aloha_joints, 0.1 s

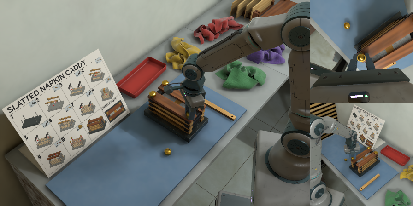R joints 18 11 6 126 -1 43 -43, 431 -77 143, 1 1 -100, 54 -84 0, 24. Torso joints 501. Base. Camera 350 760 1091, 17 -66 -73, -97 -24 0
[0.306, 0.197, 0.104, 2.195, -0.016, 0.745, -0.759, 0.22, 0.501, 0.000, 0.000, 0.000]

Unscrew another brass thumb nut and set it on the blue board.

[0.365, 0.194, 0.171, 2.196, -0.042, 0.749, -1.213, 0.00, 0.502, 0.000, 0.000, 0.000]
